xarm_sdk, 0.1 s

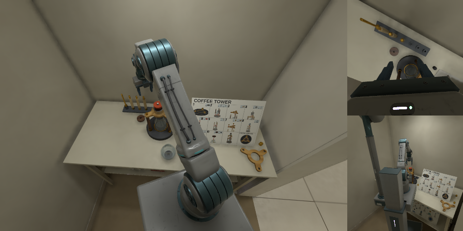R 689 66 245, 10 2 -100, 14 -99 0, 66. Base. Head -19 52. Camera -6 125 861, 58 -21 -79, -33 -94 0
arm.set_servo_cartesian([689.5, 66.0, 244.9, -179.8, -5.6, 8.3])
arm.set_gripper_position(508)
base.move(0.0, 0.0, 0.0)
head.move(-19.4, 51.8)

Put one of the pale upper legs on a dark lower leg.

arm.set_servo_cartesian([731.1, 77.2, 215.7, -180.0, -7.3, 9.1])
